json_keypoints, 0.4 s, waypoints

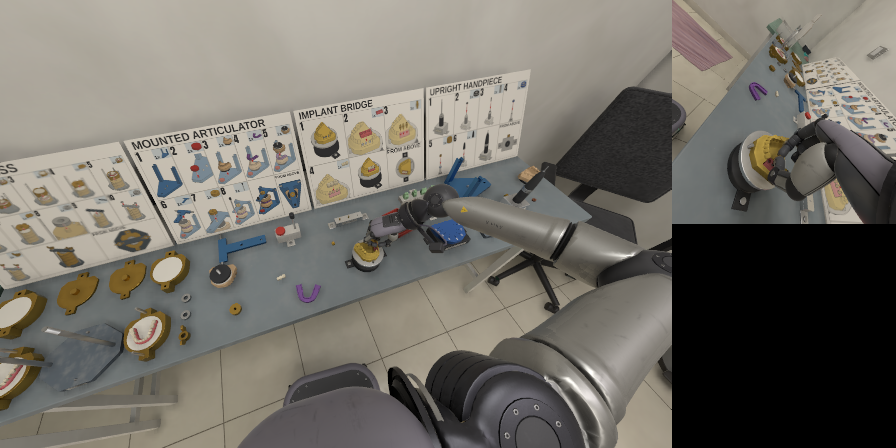R 406 -198 80, 2 8 -100, 28 96 9, 0, tips 15 31 90, 16 45 92, 6 37 60, -8 34 53. Base. Head -14 54. Camera 121 -20 617, 57 -14 -81, -24 -97 0
{"arm": {"points": [403.5, -208.4, 199.8, 403.4, -207.9, 79.4, 408.9, -188.8, 81.2], "thumb": [15.0, 31.2, 90.3], "index": [15.9, 44.7, 91.7], "middle": [5.7, 36.7, 59.7], "ring": [-8.4, 33.7, 53.2]}, "base": [0.0, 0.0, 0.000], "head": [-0.242, 0.942]}

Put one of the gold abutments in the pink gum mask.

{"arm": {"points": [403.4, -208.0, 190.1, 403.2, -207.5, 69.7, 408.7, -188.3, 71.5], "thumb": [15.4, 32.9, 89.5], "index": [16.0, 42.8, 90.8], "middle": [5.7, 36.6, 60.4], "ring": [-8.4, 33.7, 53.1]}}
